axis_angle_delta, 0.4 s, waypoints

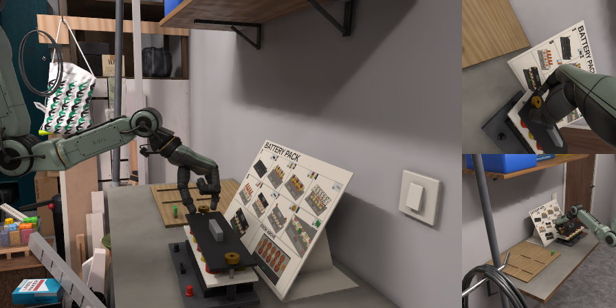R 350 -483 118, -21 -34 -92, 86 -52 0, 24, tips 20 27 149, 20 86 150, 8 54 86, -13 49 79. Base. Camera -422 -1006 453, 85 49 -20, 50 -87 2

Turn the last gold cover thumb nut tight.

position: -2.9 -1.2 0.2; rotation: 0.39 -0.16 0.91 14.5; gripper: 2.4; thumb: -0.1 0.0 0.0; index: 0.0 -0.1 0.0; middle: 0.0 0.0 0.2; ring: 0.0 0.0 0.1
base: 0.0 0.0 0.0
